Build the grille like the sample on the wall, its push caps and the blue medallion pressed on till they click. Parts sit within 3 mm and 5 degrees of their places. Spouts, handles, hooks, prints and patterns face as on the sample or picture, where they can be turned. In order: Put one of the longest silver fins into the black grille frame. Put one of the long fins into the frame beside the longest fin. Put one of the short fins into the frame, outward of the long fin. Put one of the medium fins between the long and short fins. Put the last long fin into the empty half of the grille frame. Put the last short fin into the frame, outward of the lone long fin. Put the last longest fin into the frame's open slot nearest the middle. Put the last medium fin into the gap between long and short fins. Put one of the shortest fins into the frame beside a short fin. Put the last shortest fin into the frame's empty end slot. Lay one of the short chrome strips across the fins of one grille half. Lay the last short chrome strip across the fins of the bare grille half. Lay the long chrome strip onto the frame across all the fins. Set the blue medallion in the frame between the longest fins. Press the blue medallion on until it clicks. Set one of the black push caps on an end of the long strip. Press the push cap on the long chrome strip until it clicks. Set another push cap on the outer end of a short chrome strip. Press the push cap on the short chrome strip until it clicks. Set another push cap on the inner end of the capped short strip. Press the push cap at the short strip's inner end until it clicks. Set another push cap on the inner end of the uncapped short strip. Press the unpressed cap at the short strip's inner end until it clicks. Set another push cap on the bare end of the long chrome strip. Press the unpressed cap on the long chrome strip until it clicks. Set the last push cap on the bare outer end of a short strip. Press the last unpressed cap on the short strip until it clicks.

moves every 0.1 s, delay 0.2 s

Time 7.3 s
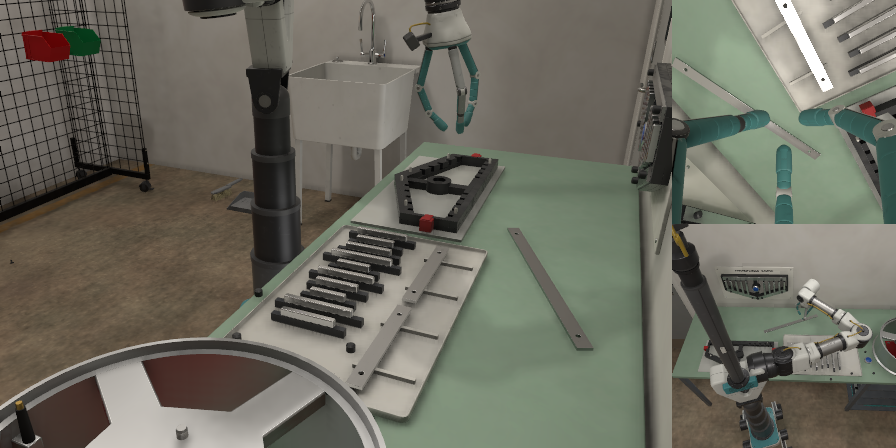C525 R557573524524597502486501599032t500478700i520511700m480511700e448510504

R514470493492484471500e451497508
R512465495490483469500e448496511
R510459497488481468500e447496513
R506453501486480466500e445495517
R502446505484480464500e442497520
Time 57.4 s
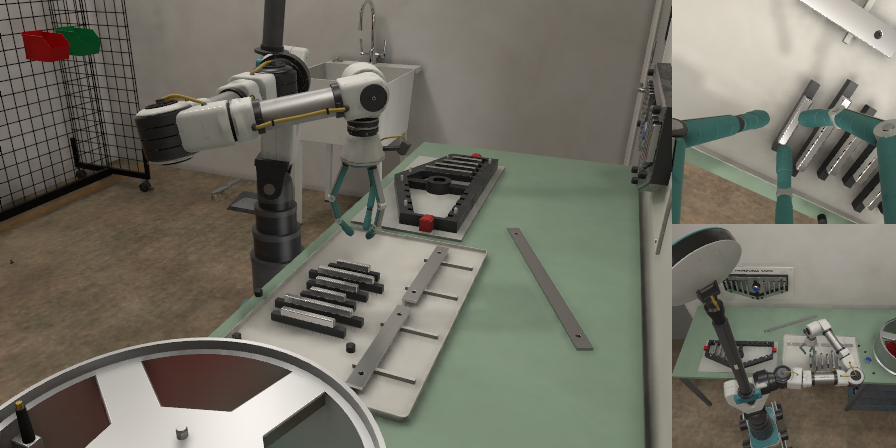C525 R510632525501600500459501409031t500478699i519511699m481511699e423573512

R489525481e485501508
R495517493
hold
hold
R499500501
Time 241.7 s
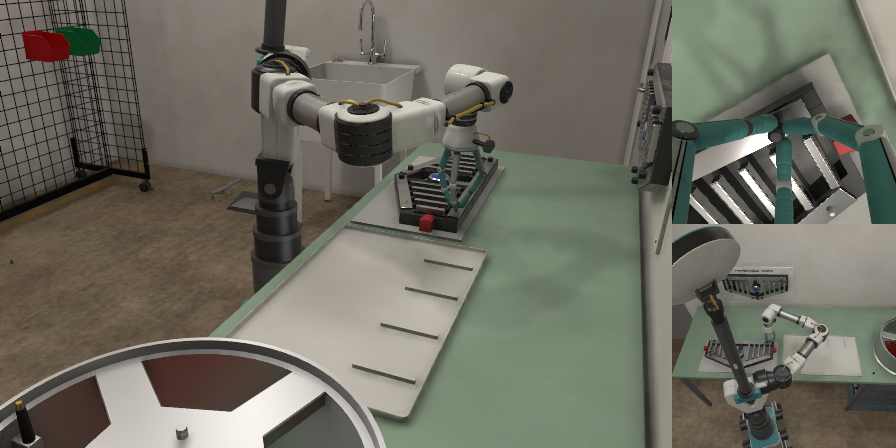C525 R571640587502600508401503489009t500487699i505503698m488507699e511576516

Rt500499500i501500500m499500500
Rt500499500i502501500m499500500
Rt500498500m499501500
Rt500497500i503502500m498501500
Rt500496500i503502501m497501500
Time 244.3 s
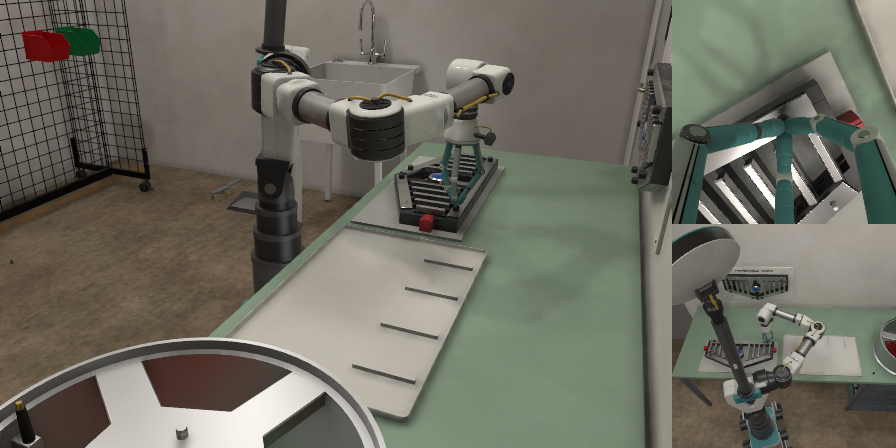C525 R572639589500600500401500489000t500495700i505503700m495503699e517575520

Rt500508497i489494496m509494497
hold
R500516501
hold
hold
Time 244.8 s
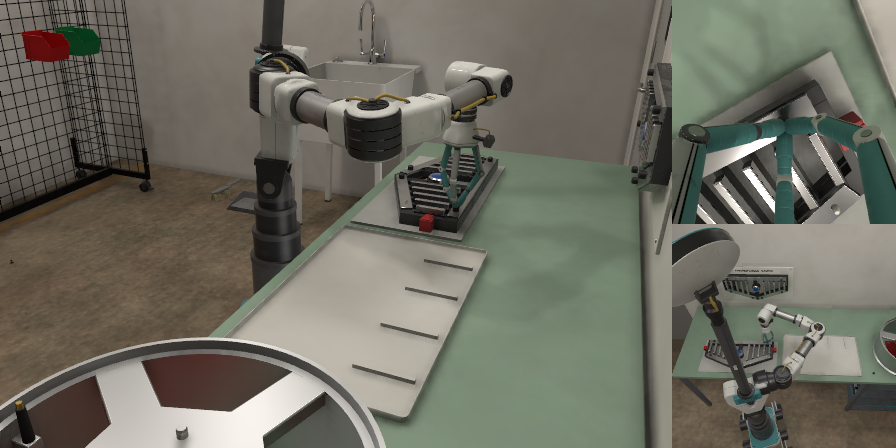C525 R572639589501600500401501489000t500495699i505503699m495503698e517576520

R500505501
R499494501
R499484500
R495475497t500507498
R482470482500498500500t500502499i495497497m504497498e476486485
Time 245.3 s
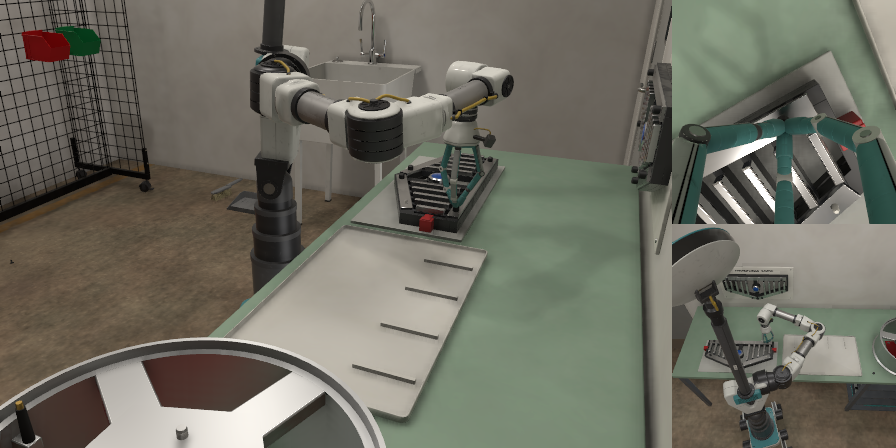C525 R572639589500600500401500489000t500495699i504503700m495503699e518575520

R467473464500497500500t500493500i505502499m495502500
R453481447500496500500t500487500i511506499m489506500
R444489436500496500500t500488500i511506500
R440494431500495500500
R439497430500495500500
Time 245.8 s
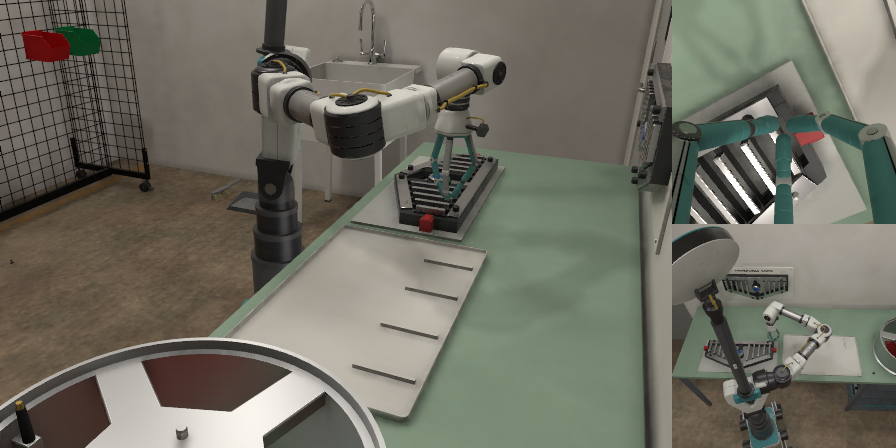C525 R563630578500600500401500486014t500486699i511506699m488506699e508572514

R439498430499495500500i501501500m499501500
R438499430499495501500
R438499430499495501500
R438499430499495501500
R438499430500495500500e403498516
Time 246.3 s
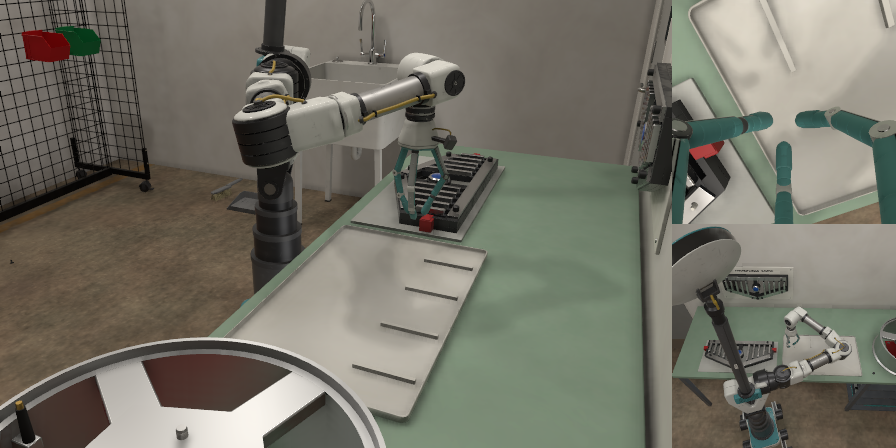C525 R540629550501600500402501479025t500481699i516509699m484509699e470572503

R438499430499495500500e409500522
R438499429500495500500e418503526
R439499429499494501500e428503527
R439499429499494501500e435502529
R438499429499494500500e445501529
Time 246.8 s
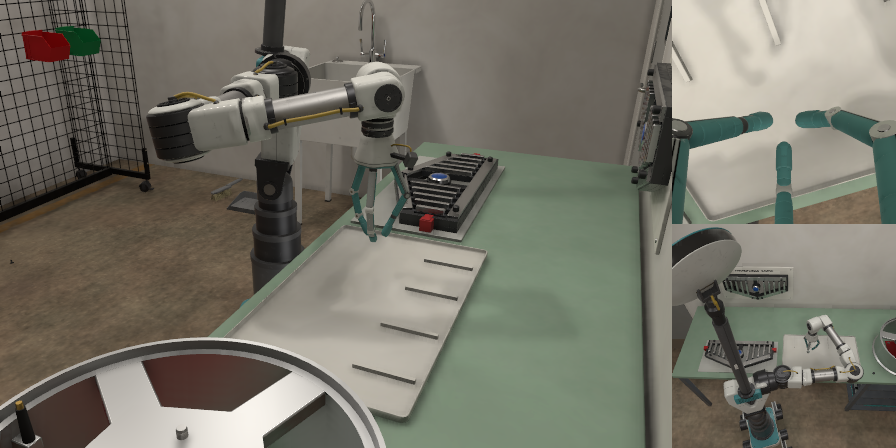C525 R517629522501600500404501473025t500481699i516510699m484509699e433571508

R438499429499495500500e452501528
R438499429500495500500e460489526
R438499429499495500500
R438499429499495501500
R438498429499495500500e483493513
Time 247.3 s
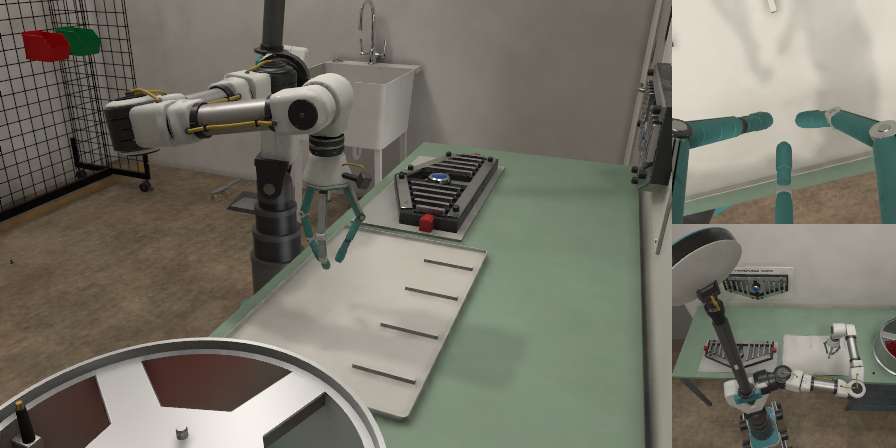C525 R492630491501600501406501465025t500481699i516510699m484509699e408570521

R438498429499495500500e491497507
R438498429499495500500e497499502
R438499429499495501500e504499497
R439499429499495501500e510498493
R439501430499494501500e518499486
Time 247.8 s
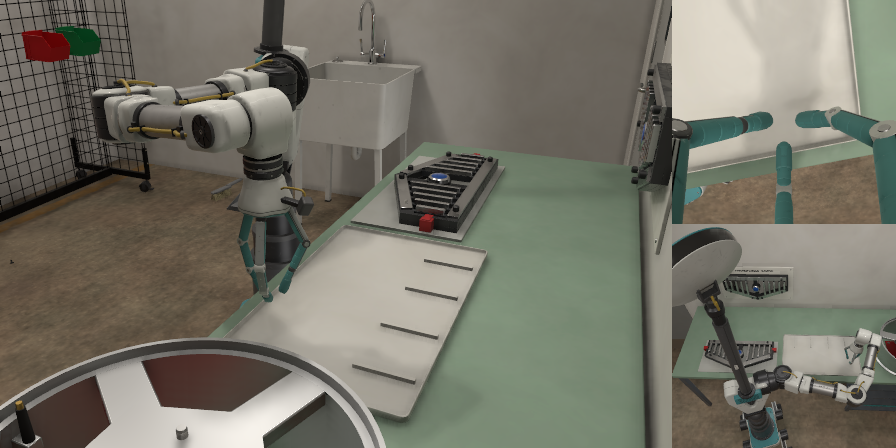C525 R469629463501600501409501459025t500481699i516510699m484509699e403568524

R441507431498494500500
R444515435498495500500
R455529449498496501500
R469539465499496501500
R484540481
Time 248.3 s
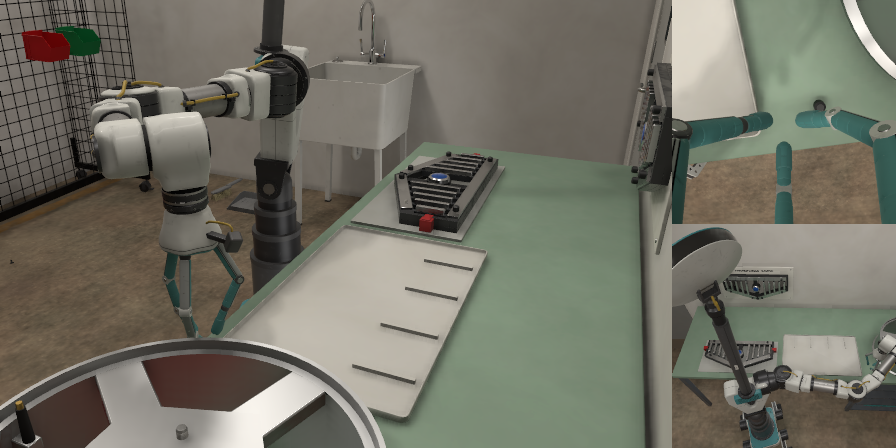C525 R447634437501600501411501454025t500481699i516510699m484509699e410568519

R493533492
R498520498
R500510501
hold
hold
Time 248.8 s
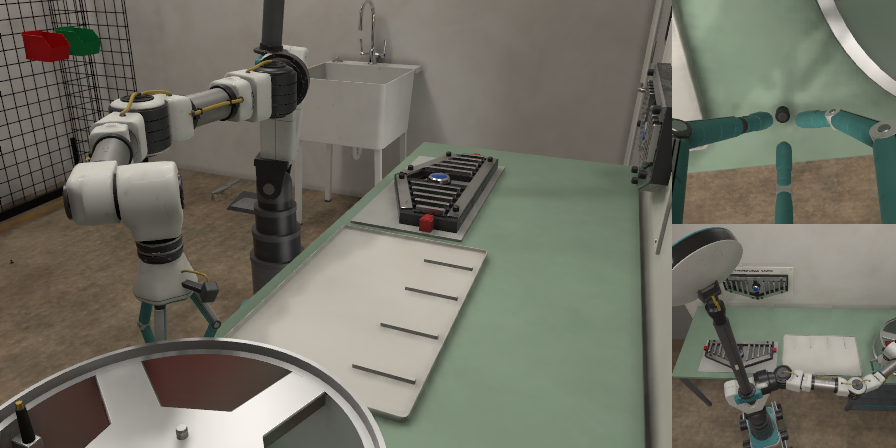C525 R442645432500600501413500451025t500481699i516510699m484509699e413572518

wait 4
R501498502
hold
hold
R502504502e507509496
R503509502
R503514502
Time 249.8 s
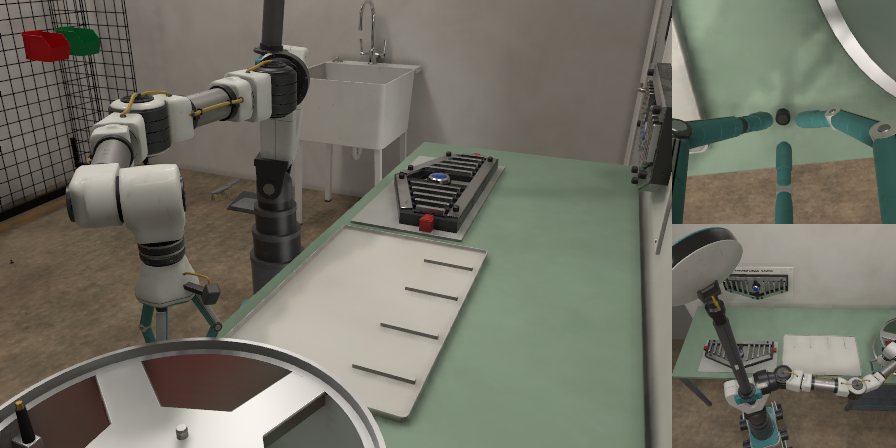C525 R443646432500600500413500451025t500481699i516510699m484509699e413572518

R502515502
R501514502
R500511501t500502500i498499500m502499500
Rt500508500i493496500m507496500
Rt500501499i498499499m502499499
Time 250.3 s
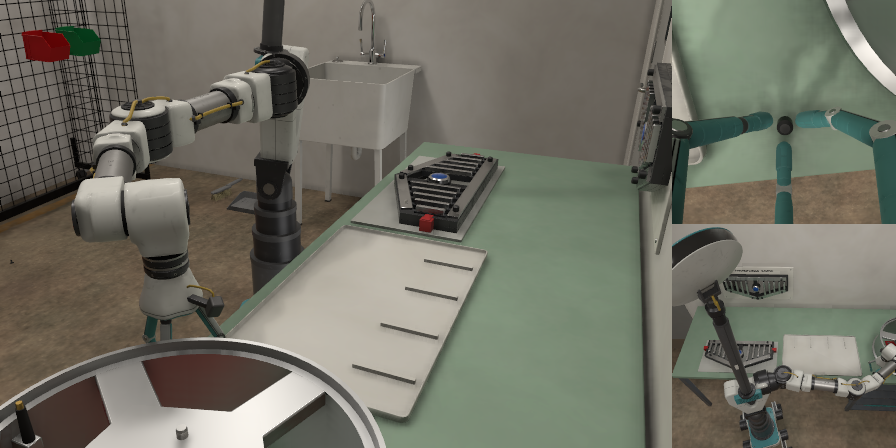C525 R443652432500600500413500451024t500482699i516509699m484509699e413575517

R500500502t500505498i492495497m508495497
Rt500503500i497498500m503498500
Rt500502501i498499501m502499501
Rt500499500i499500500m501500500
Rt500503498i493496496m507496496
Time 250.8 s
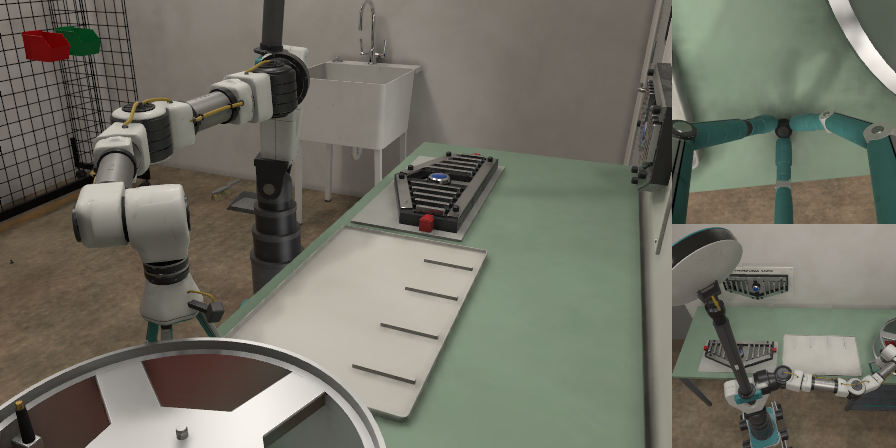C525 R444653432500600500413500451014t500487699i511507699m489507700e413575517

Rt500507496i488493494m512493494
Rt500508497
R500497502i490495496m510495496
R500489502
R500477502i490494496
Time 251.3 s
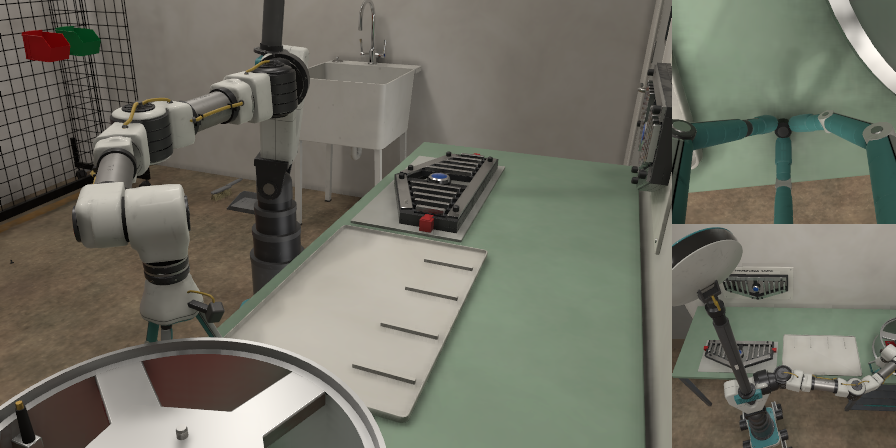C525 R443653432500600500413500451011t500487698i510506698m490505698e413575517

R502457504
R507441510e502480499
R521439526500498500500e493481506
R534448544e485487511
R542466563500497500500e475494519
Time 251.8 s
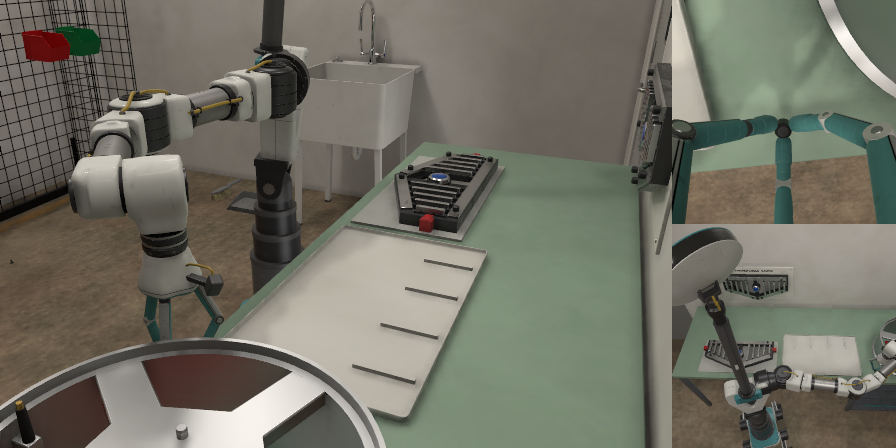C525 R445638434500600500413500451011t500487698i510506698m490505698e411569518

R543480576500497500500e472499521
R542491583500496500500e473503521
R543496586501496500500e477505519
R545499586501496500500e484505514
R547500585e491505508
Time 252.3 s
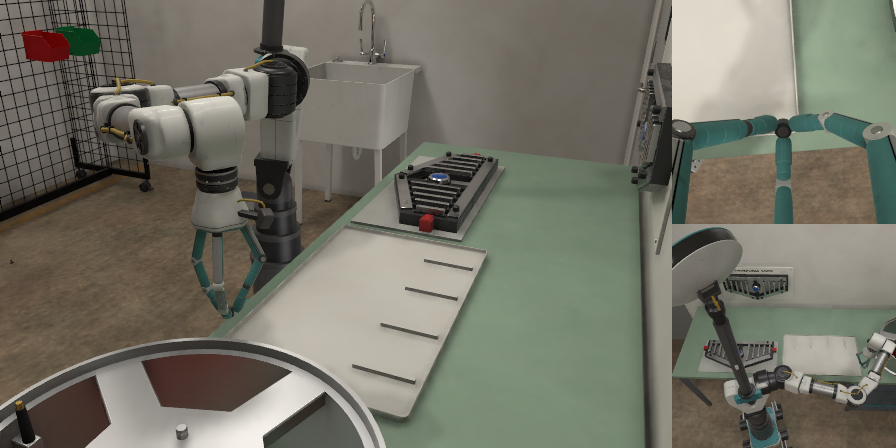C525 R461629461500600499415499447011t500487698i510506698m490505698e400568527

R548500584501497499500e497505503
R549499584502497499500e501504498
R548499584502496499500e509503492
R549499584e516501486
R549499584501496500500e521501481
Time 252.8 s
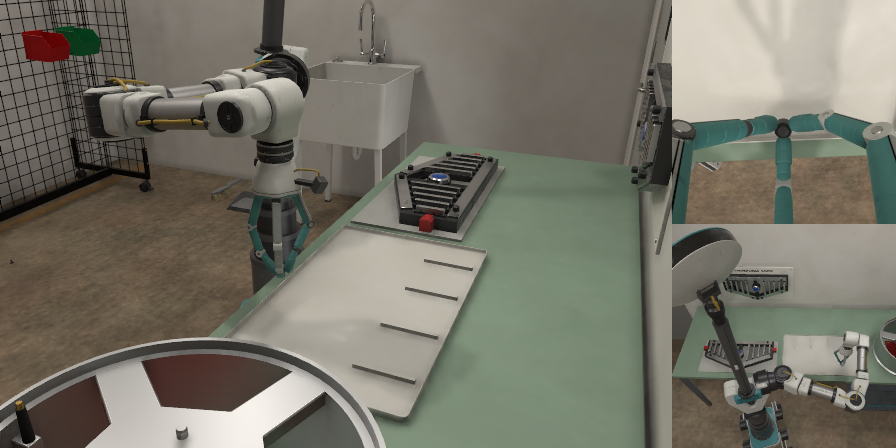C525 R477629489500600499417499444011t500487698i510506698m490505698e397569530

R548499583e528500476
R548499583501496500500e538502470
R549499582e549500465
R552499580501496499500e564501461
R555500578e578502459
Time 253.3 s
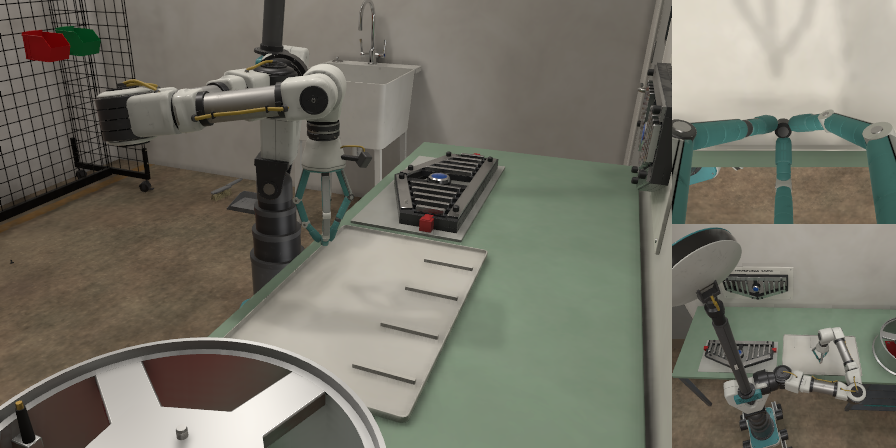C525 R498629524500600499420499440011t500487698i510506698m490505698e410569519

R559499575501496500500
R561499573501497500500
R559499574501496500500
R555499578
R547499583501497499500
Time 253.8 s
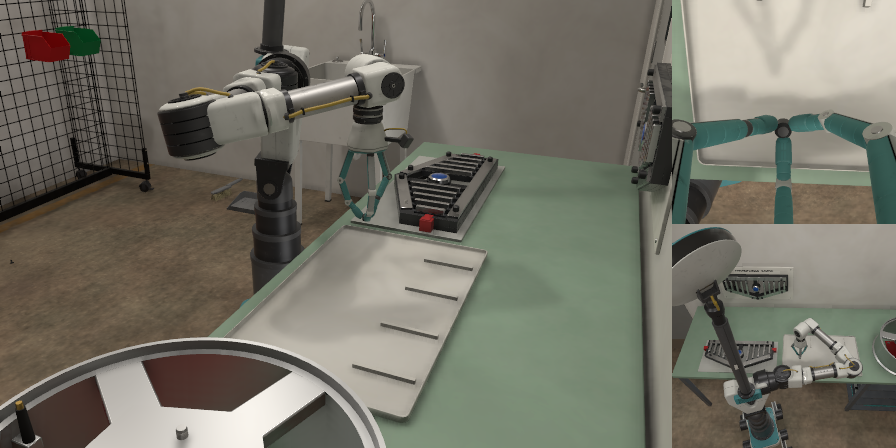C525 R520629552499600499423499436011t500487698i510506698m490505698e448570504

R541499587500497499500e620510510
R534501589500496499500e617509522
R530503589500496500500e611506531
R527510579
R524517566501497500500
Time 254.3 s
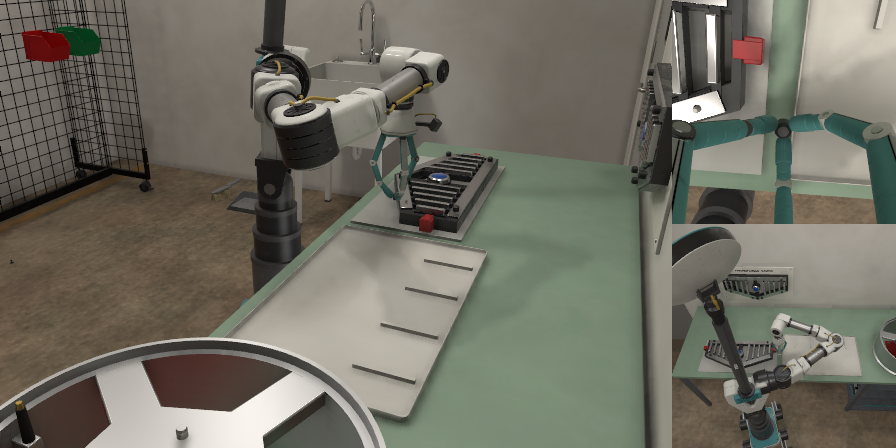C525 R536630585500600499426499432011t500487698i510506698m490505698e496574509

R517521545
R510522526
R504516512
hold
hold
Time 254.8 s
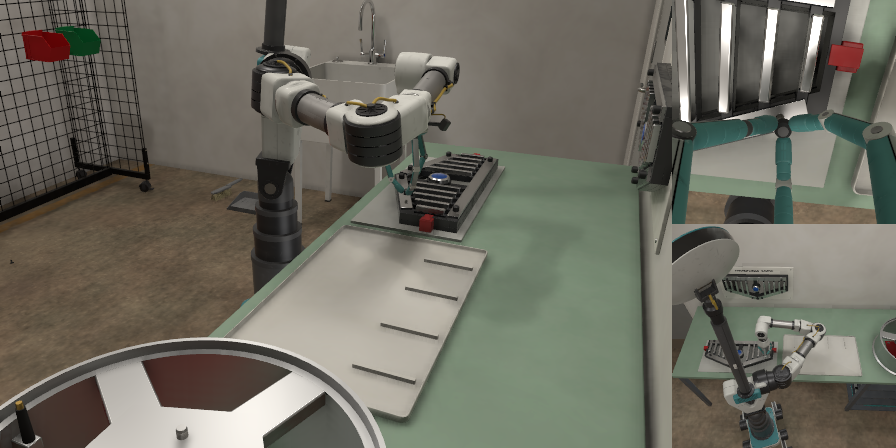C525 R543637602499600500428499431011t500487698i510506698m490505698e516577519

hold
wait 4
R498499501
hold
hold
hold
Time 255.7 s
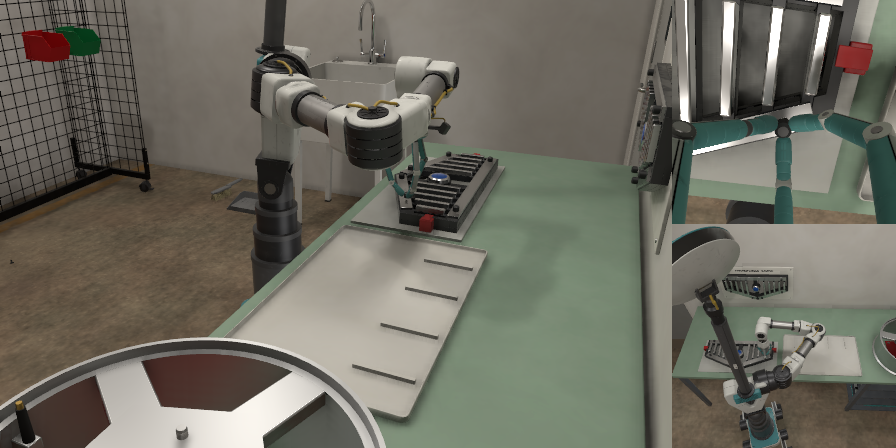C525 R543638602500600500428500431011t500487698i510506698m490505698e516578519

hold
R499501501500500501500
R498503501
R498505501501500502500
R498506501
R499506501
R499506501t500505499i492496497m508496497
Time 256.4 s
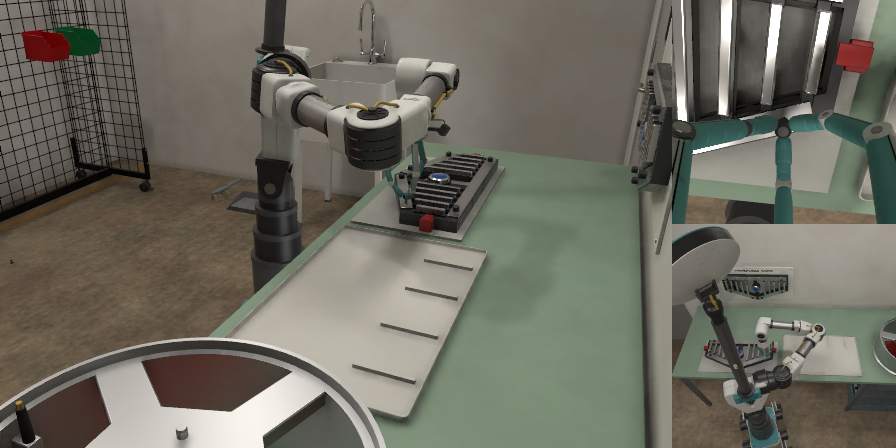C525 R542639602498600501428499431011t500487698i510506698m490505698e516579519

R499505501t500502500i497499499m503499499
Rt500499500i501500500m499500500
Ri501501500m499501500
Rt500498500i501501500m499501500
Rt500499500
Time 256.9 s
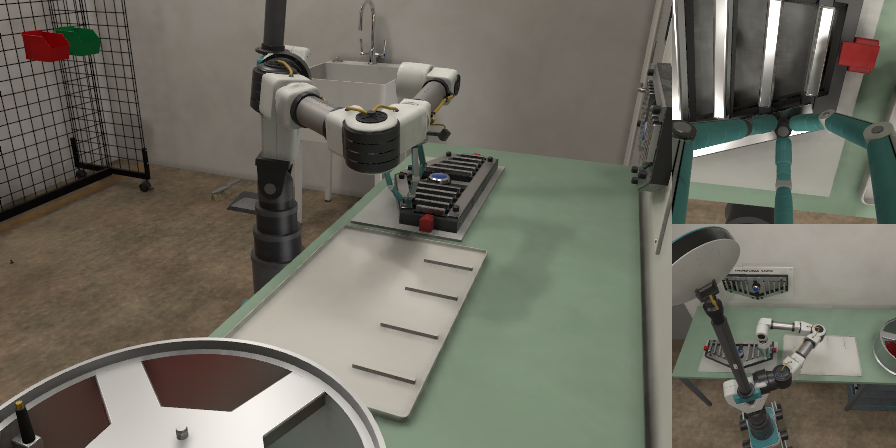C525 R542642602498600501428499431014t500486698i511506698m489506698e515580519

R499498501
R499490501499500498500i502501500m498501500
R500482502t500499501i500500501m500500501
R500482502499500498500t500501501i498499501m502499501
Rt500502501i498499501m502499501
R499494501499500499500t500503501i497498501m503498501
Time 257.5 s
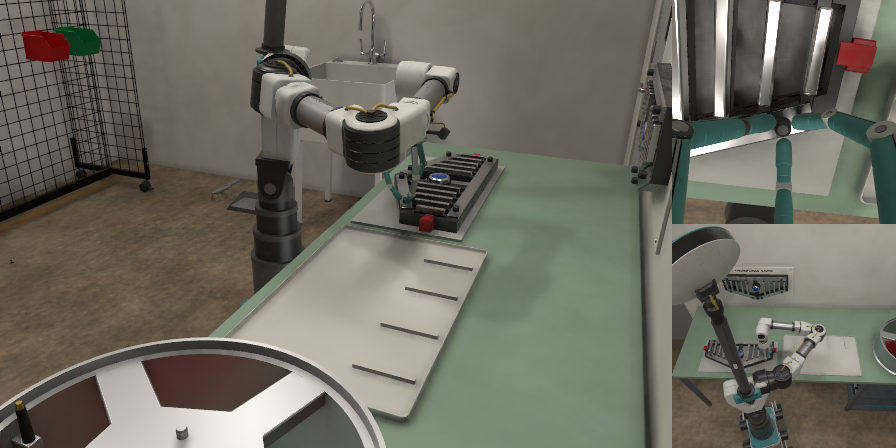C525 R542639602499600501428500431018t500484699i513507699m487507699e516579519

Rt500504500i496498500m504498500
Rt500504500i496498500m504498500
Rt500505500i495497500m505497500
Rt500504500i496497500m504498500
Rt500505500i496497500m504497500
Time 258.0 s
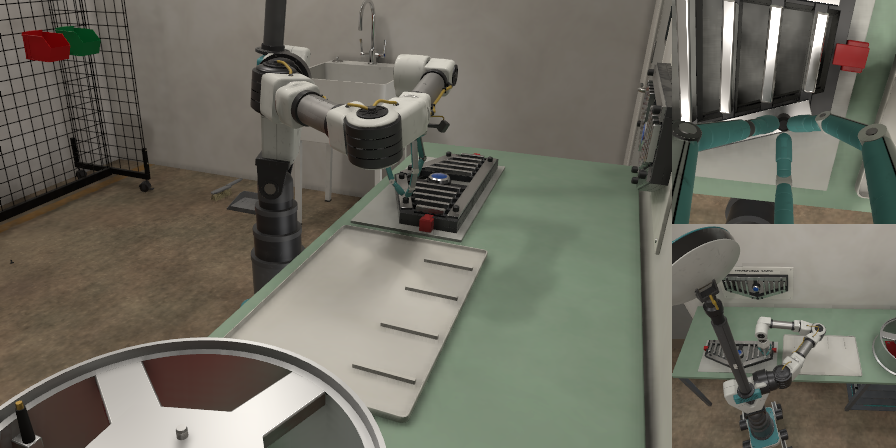C525 R543637602500600500428500431006t500489699i508505699m493504699e516578519

Rt500505500i496498500m504498500
R499500502t500505500
R499505501t500504498i493496497m507496497
R499511501t500506497i491495496m509495496
R499516501
R500518501t500506498
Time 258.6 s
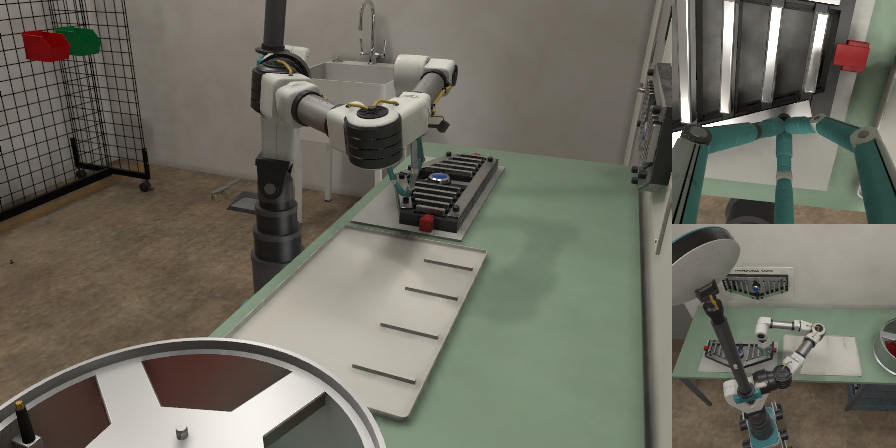C525 R543638602500600500428500431000t500494700i505503700m495503700e516579519

R500518501
Rt500508498i489495497m510495498
Rt500509498i487494497m511494498
R500516501
hold
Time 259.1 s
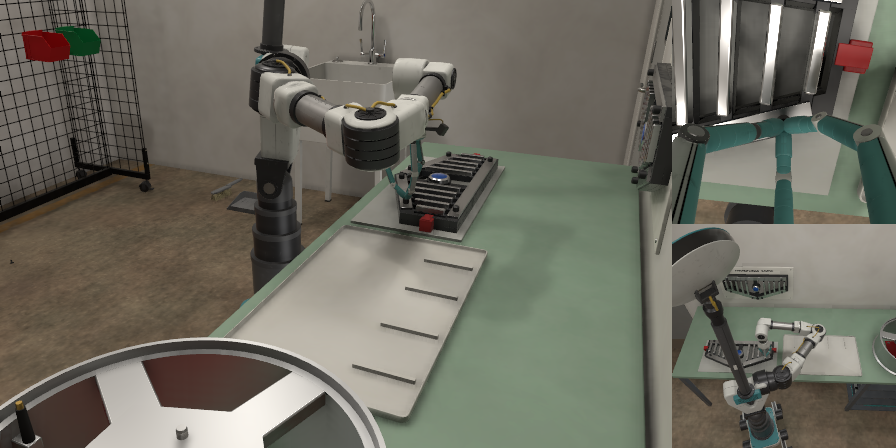C525 R543639602501600500428501431000t500494699i506502699m496502698e516579519

Rt500508497
R500514501
R500505501
R500494501e497494497
R499487501m511494497
R499478501
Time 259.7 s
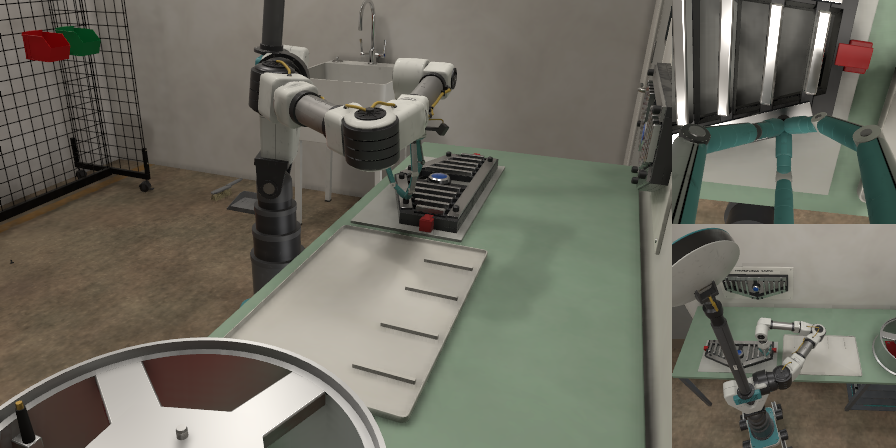C525 R543639602500600500428500431000t500495699i505502700m496502699e516579519

R498463502t500500499i496498497m504498497
R498450502t500487500i510506499m490506499
R497439502t500478500i519511499m480511499e503472502
R496434501t500480500i519512500m480512500e499461501
R493437501t500489500e497460501
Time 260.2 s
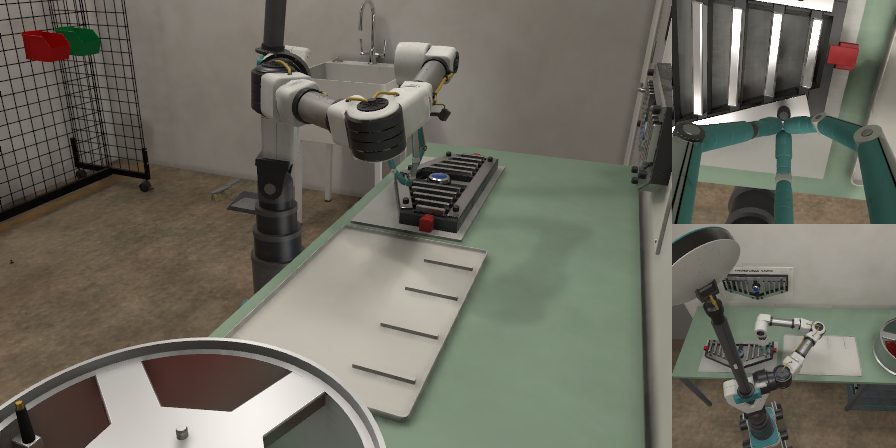C525 R543626602500600500428500431018t500482699i513507699m488507699e518572520

R491446502e494462500
R487464502e492472499
R486481501e488481495
R488492501
hold
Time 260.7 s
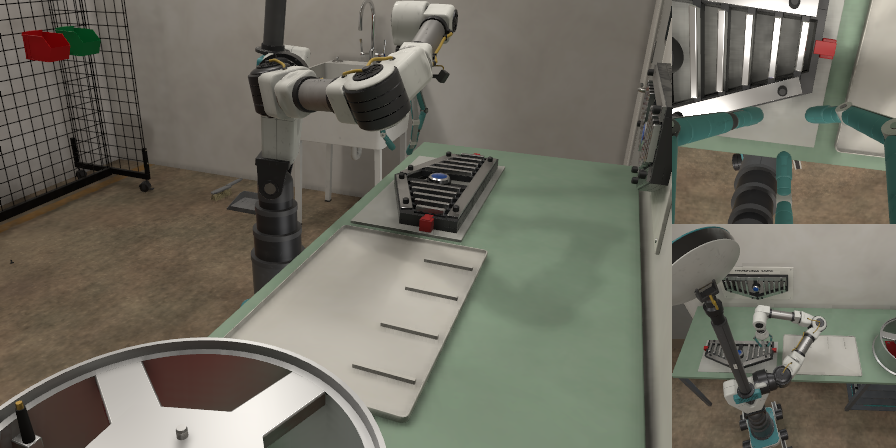C525 R540607602501600500428500431045t500472699i525515699m475515699e517559521

hold
hold
hold
hold
hold
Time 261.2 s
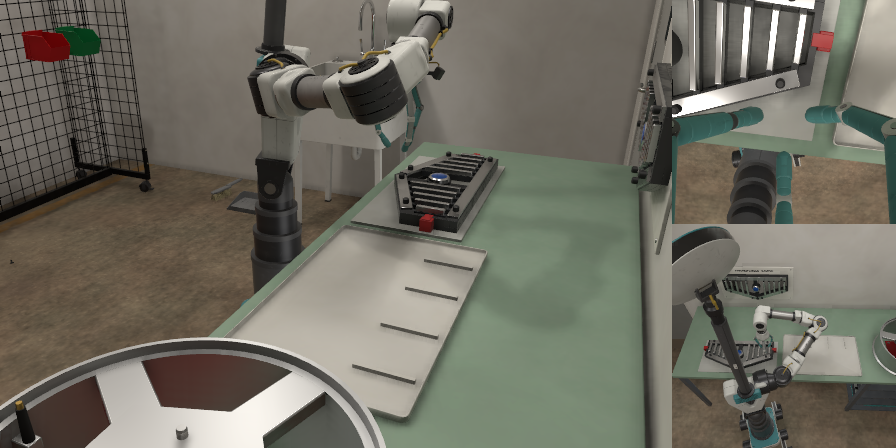C525 R538607602500600500428500431045t500472699i525515699m475515699e516557520

hold
hold
hold
hold
hold
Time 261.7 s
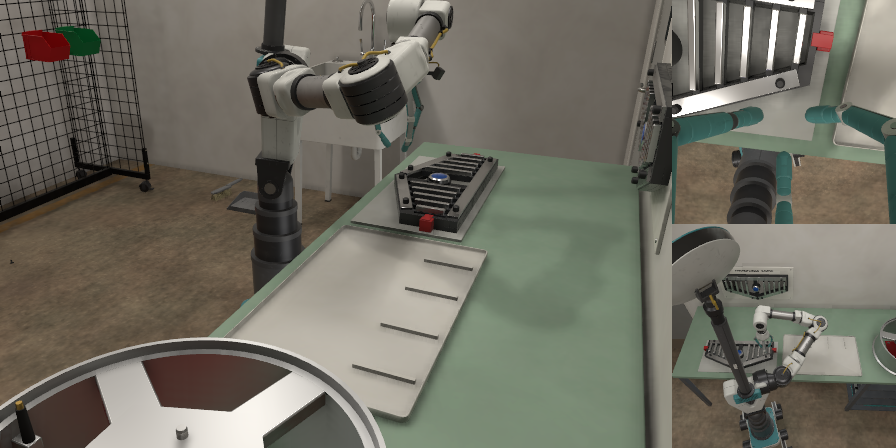C525 R538607602500600500428500431045t500472699i525515699m475515699e516557520

done
